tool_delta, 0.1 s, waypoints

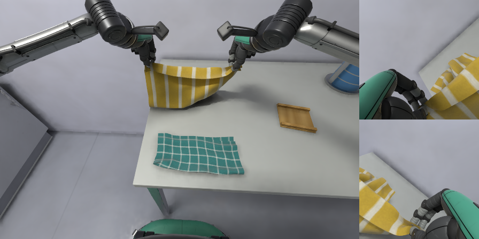R 173 294 445, -1 99 16, -1 -16 99, 0, tips 18 41 123, 24 56 124, 6 56 124, -10 43 56, -22 42 51. L -103 296 467, 2 99 15, -19 15 -97, 0, tips 17 -42 122, 24 -56 125, 6 -54 124, -10 -43 56, -22 -42 51. Base. Head 3 46. Camera 490, 0 79 62, 100 1 0

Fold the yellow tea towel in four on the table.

R481525401484500496499t499513495i499493497m500495497r500500500l500500500 L516475400516499497501t501488495i499507498m500506497r500500500l501501500 B500500500 E503497
